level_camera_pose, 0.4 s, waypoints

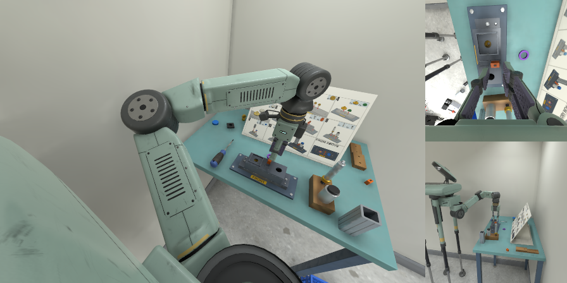R 220 367 338, 0 100 0, 57 0 82, 27. Base. Camera 487, 0 68 73, 100 0 0
R555592334500600500557500582027 B500500500

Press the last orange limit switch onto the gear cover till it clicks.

R575592332500600500589500546027
